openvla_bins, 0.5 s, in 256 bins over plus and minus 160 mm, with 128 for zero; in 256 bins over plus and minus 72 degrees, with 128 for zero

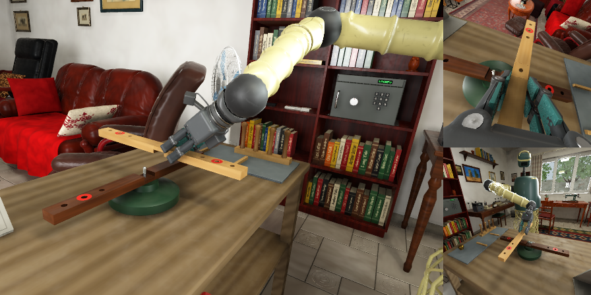R -110 4 690, -69 47 56, 51 -23 83, 34. Base. Camera 1124, 7 -95 -30

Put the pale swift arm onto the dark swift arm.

107 141 94 128 128 128 54 128 128 128
